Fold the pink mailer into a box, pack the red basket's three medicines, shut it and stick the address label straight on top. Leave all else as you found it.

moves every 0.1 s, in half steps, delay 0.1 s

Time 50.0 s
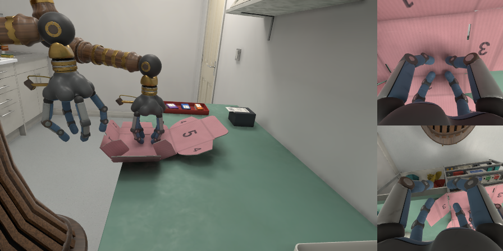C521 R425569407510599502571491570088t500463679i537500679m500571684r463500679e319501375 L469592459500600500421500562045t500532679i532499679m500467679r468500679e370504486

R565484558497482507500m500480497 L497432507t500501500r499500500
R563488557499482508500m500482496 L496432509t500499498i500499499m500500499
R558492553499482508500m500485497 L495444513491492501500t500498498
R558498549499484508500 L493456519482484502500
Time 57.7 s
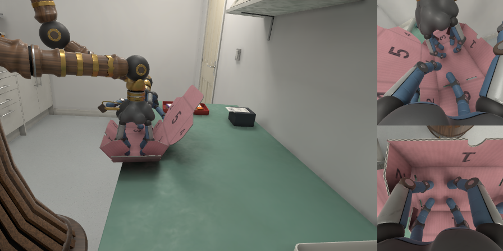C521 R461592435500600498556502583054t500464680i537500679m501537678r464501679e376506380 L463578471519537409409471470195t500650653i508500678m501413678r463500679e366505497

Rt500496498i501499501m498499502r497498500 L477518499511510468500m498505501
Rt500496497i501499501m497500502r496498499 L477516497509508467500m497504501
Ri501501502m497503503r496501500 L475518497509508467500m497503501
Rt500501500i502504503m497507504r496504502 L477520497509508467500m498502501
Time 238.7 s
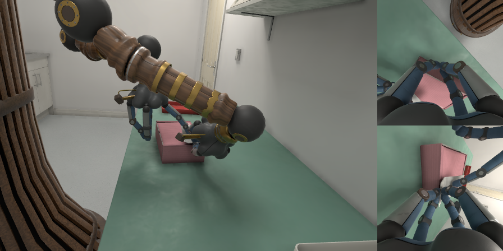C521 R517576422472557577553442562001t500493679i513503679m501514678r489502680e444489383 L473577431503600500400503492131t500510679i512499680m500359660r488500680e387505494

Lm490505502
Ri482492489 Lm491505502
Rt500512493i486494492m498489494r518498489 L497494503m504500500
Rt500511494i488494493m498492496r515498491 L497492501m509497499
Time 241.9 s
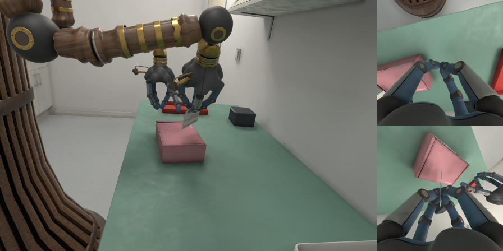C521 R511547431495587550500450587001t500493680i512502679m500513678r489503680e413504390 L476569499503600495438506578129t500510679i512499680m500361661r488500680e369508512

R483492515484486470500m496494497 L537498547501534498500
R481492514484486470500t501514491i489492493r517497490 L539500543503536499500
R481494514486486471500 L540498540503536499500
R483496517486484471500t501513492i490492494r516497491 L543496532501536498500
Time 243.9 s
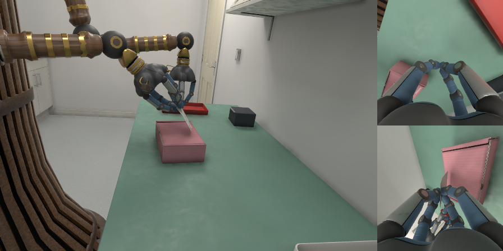C521 R495553448574564518444546569000t500493679i512502679m500513678r489503680e354504383 L498569517501600494494506600129t500510679i512499680m500361661r488499680e394505504

R482522512486486471500
R486512509492492482500
hold
R498500499t501513492i490493494m496495497r515497491
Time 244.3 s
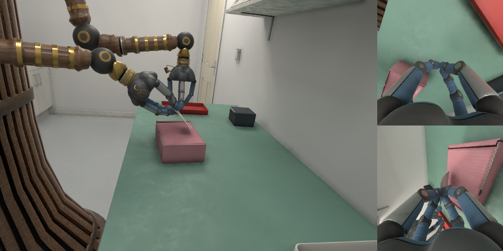C521 R493556450583553519448560560000t500493679i512502679m500513678r489503680e347502383 L498569517501600494494506600129t500510679i512499680m500361661r488499680e394505504

hold
hold
hold
R497498497
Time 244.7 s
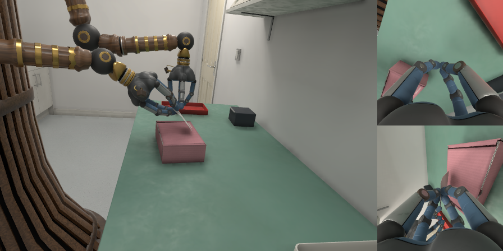C521 R493556450583553519448560560001t500493679i512502679m500514678r489503680e347502383 L498569517501600494494506600129t500510679i512499680m500361661r488499680e394505504

hold
hold
hold
R520510504500498500500
R538520507
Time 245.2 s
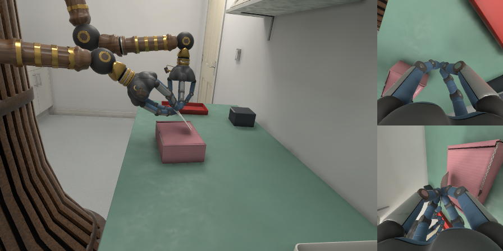C521 R493556450583553519448560560001t500493679i512502679m500514678r489503680e346502383 L498569517501600494494506600129t500510679i512499680m500361661r488499680e394505504

R524522505t501514492m497494497r516497491
R496524499499500502500t501515490i488492492m496492496r518497489
R479524494499500504500t501514491i489492494m496494497r516497490
R473524493499500504500t501513492i490493494r516497491
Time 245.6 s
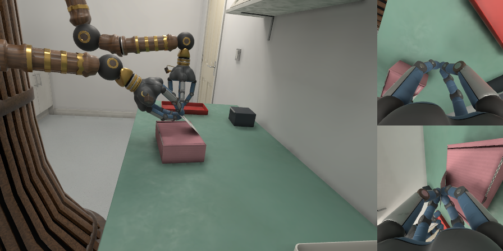C521 R498562451582553520447560560001t500493679i512502679m500514678r489503680e352504384 L498569517501600494494506600129t500510679i512499680m500361661r488499680e394505504

R476524495500500504500
R483524495500500506500 L501500496
R487524495498500506500 L520506476502504501500
R491524496498500506500 L537512455504510500500
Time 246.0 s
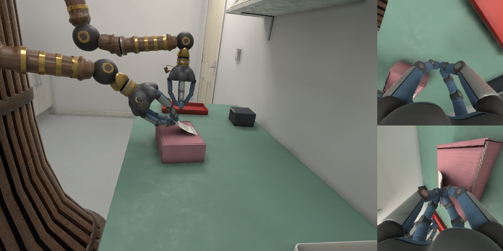C521 R493567450580556520444558559001t500493679i512502679m500514678r489503680e350503383 L498569517501600494494506600129t500510679i512499680m500361661r488499680e394505504

R494522498500500506500 L539514445506510500500
R494518498 L530514447504508500500
R494516498499500504500 L520514450
R494514500499500504500 L511514455
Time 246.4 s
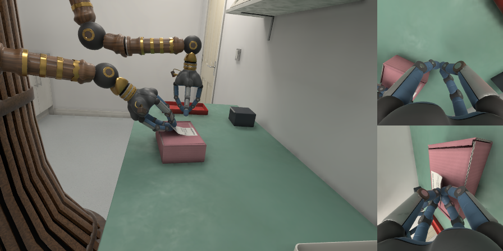C521 R492572449578560519442557559001t500493679i512502679m500514678r489503680e350503383 L506573506500600498501502600129t500510679i512499680m500361661r488499680e402502500

L510514459
R497502501499500502500 L508514464
L504508478500500500500
hold
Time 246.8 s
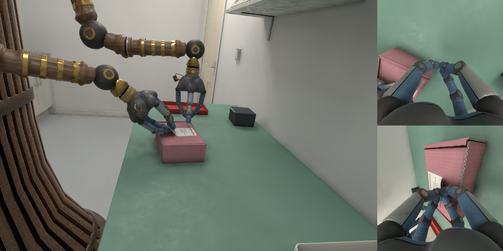C521 R491575449577561519441556559001t500493679i512502678m500514678r489503680e351504383 L509576497500600498501502600129t500510679i512499680m500361661r488499680e404501498

hold
hold
Rt501514492r516497490 L498510493
Rt500513492r516497491 L501520487
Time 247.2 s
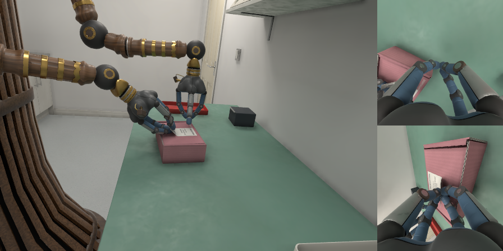C521 R491575449577562518441556558001t500493679i512502678m500514678r489503680e351504383 L509577496500600498501502600129t500510679i512499680m500361661r488499680e405501497

L501522487
L500518494
Rt501514492r516497490 L499514497
Rt501515491i488492493m496492496r518497489 L498512499m500499499
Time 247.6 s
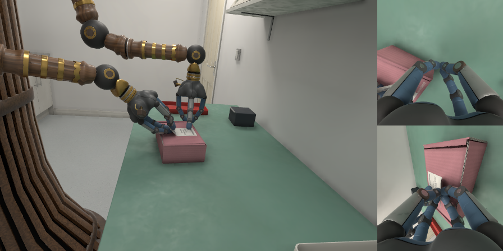C521 R491575449577562518441556558001t500493679i512502678m500514678r489503680e351504383 L510581494500600498501502600129t500510679i512499680m500361661r488499680e406500497

Rt500513492i490493495m497495497r516497491 L496512500m499498499
L496508500
L496500499m498498499
Rt501515491i489493494m496493497r517497490 L496492499
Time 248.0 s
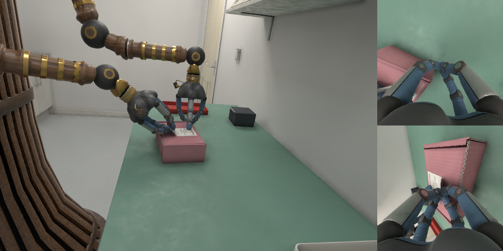C521 R491575449577562518441556558001t500493679i512502679m500514678r489503680e351504383 L510583494500600495501505600131t500510679i512499680m500359660r488499680e406500497

Rt501516490i487492492m496491495r519497488 L494484498m499501501
Rt501517489i485492491m496489494r521497487 L488480497m500503502
Rt501516490i488492493m496492496r518497489 L473488493m501502501
Rt500513492i491493494m496495497r515497491 L461496491
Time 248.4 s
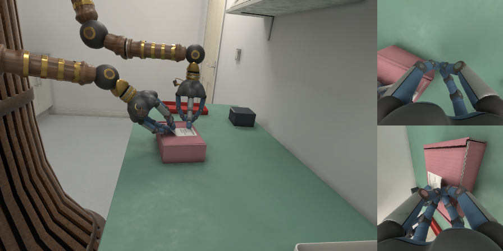C521 R491575449577562518441556559000t500493679i512502679m500513678r489503680e351504383 L509580493500600498501502600131t500510679i512499680m499359660r488499680e405501497

L470504495
Ri490493495 L486510497
Ri490493495 L494518500
L496520499
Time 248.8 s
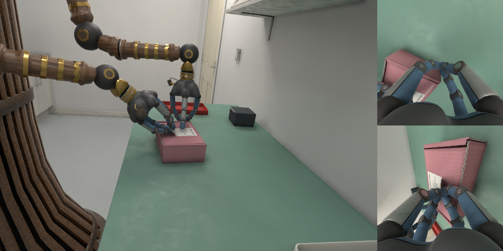C521 R491575449577561518441556558001t500493679i512502678m500514678r489503680e351504383 L503581492500600498501502600130t500510679i512499680m500360661r488499680e399503499

hold
L496508500m501500500
Rt501514492i489493494m496493497r516497491
Rt501513492i490493494m496494497 Lm501501501
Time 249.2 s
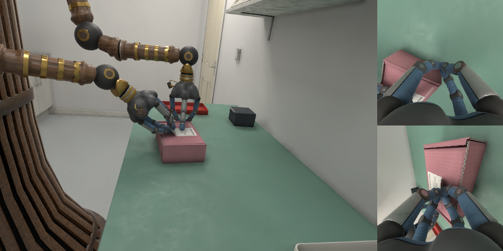C521 R491575449577562518441556558001t500493679i512502679m500514678r489503680e351504383 L503583492500600495501505600131t500510679i512499680m500359660r488499680e399503499

Rt500510494i493496496m497496498r512498493
Rt500503498i497498499m499499499r504499498 L498508499m501502502
R500498500t500499500i501500500m500501500r499500500 L498510499m501503502
R500496500499500502500t500499500i501500500m500501500r499500500 L496510499m500505503
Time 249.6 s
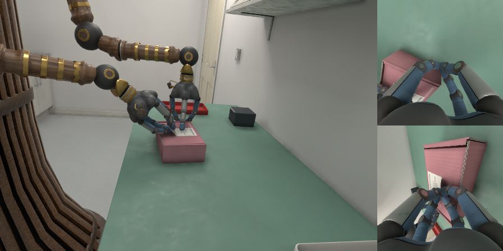C521 R491575449577562518441556558002t500492679i513502679m501514678r489503680e351504383 L503583492500600495501505600132t500510679i512499680m501358659r488499680e399503499

R502496501499500504500t500498500i502500500m500502500r498500500 L496512499m500506504
R504496500500500506500t500498499i503500499m499503499r498500499 Lm499506504
R504494500499500508500t500493499i506499500m499507500r495499499 Lm498506504
R504494500497500512500t500489500i511498500m499512501r493498499
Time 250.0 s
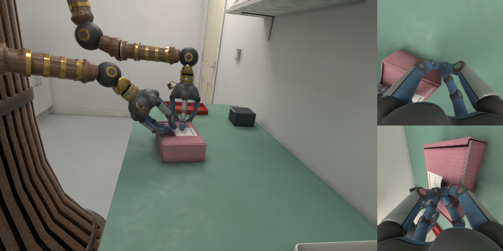C521 R492574449574564518439554558007t500490679i514503678m501517677r486503680e353504383 L503584492500600493501507600131t500510679i512499680m501359660r488499680e399503499

R503494499495500517500t500491500i512497500m499512501 Lm497506504
R503494497494500521500i511496501m500506501r497498500
R505494498494500526500i509495502m500500501
R503498497493500529500i506494502m500496501 L495508502m498507504
